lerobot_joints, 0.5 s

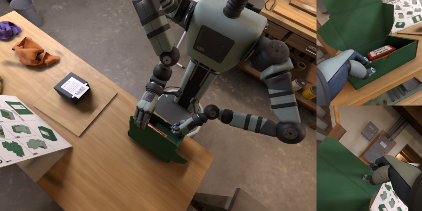R joints 130 11 47 123 48 58 15, 552 -37 260, 60 21 -77, 79 1 62, 7, tips 13 30 104, 18 51 105, 4 48 105, -11 45 103. L joints 67 49 60 128 -28 48 -76, 418 49 51, 18 -57 -80, -98 -1 -21, 0, tips 13 -33 103, 18 -42 105, 3 -41 104, -11 -40 102. Torso joints 763. Base. Camera 718 62 805, -42 -17 -89, -55 83 11
{"right_j1.pos": 130.4, "right_j2.pos": 11.2, "right_j3.pos": 46.8, "right_j4.pos": 122.6, "right_j5.pos": 48.0, "right_j6.pos": 58.1, "right_j7.pos": 14.9, "right_grip.pos": 9, "right_thumb_x.pos": 12.7, "right_thumb_y.pos": 29.6, "right_thumb_z.pos": 104.3, "right_index_x.pos": 17.7, "right_index_y.pos": 51.5, "right_index_z.pos": 104.8, "right_middle_x.pos": 3.6, "right_middle_y.pos": 47.9, "right_middle_z.pos": 104.9, "right_ring_x.pos": -10.7, "right_ring_y.pos": 45.3, "right_ring_z.pos": 102.7, "left_j1.pos": 67.4, "left_j2.pos": 49.4, "left_j3.pos": 59.8, "left_j4.pos": 127.6, "left_j5.pos": -27.8, "left_j6.pos": 48.1, "left_j7.pos": -75.8, "left_grip.pos": 0, "left_thumb_x.pos": 12.7, "left_thumb_y.pos": -32.8, "left_thumb_z.pos": 103.0, "left_index_x.pos": 17.6, "left_index_y.pos": -41.9, "left_index_z.pos": 105.4, "left_middle_x.pos": 3.1, "left_middle_y.pos": -41.0, "left_middle_z.pos": 104.5, "left_ring_x.pos": -10.8, "left_ring_y.pos": -39.8, "left_ring_z.pos": 101.9, "t1.pos": 763.1, "forward.pos": 0.0, "left.pos": 0.0, "turn_left.pos": 0.0}

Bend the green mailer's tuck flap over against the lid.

{"right_j1.pos": 101.5, "right_j2.pos": 18.2, "right_j3.pos": 68.3, "right_j4.pos": 119.8, "right_j5.pos": 82.0, "right_j6.pos": 92.7, "right_j7.pos": 19.2, "right_grip.pos": 0, "right_thumb_x.pos": 14.7, "right_thumb_y.pos": 47.3, "right_thumb_z.pos": 98.8, "right_index_x.pos": 16.8, "right_index_y.pos": 42.5, "right_index_z.pos": 102.2, "right_middle_x.pos": 3.6, "right_middle_y.pos": 42.2, "right_middle_z.pos": 103.4, "right_ring_x.pos": -10.6, "right_ring_y.pos": 42.5, "right_ring_z.pos": 102.4, "left_j1.pos": 66.9, "left_j2.pos": 49.0, "left_j3.pos": 59.5, "left_j4.pos": 127.0, "left_j5.pos": -27.7, "left_j6.pos": 48.3, "left_j7.pos": -75.8, "left_grip.pos": 0, "left_thumb_x.pos": 13.0, "left_thumb_y.pos": -65.8, "left_thumb_z.pos": 82.1, "left_index_x.pos": 14.7, "left_index_y.pos": -14.9, "left_index_z.pos": 88.4, "left_middle_x.pos": 4.3, "left_middle_y.pos": -31.9, "left_middle_z.pos": 99.4, "left_ring_x.pos": -8.7, "left_ring_y.pos": -31.9, "left_ring_z.pos": 97.6, "t1.pos": 761.7, "forward.pos": 0.0, "left.pos": 0.0, "turn_left.pos": 0.0}
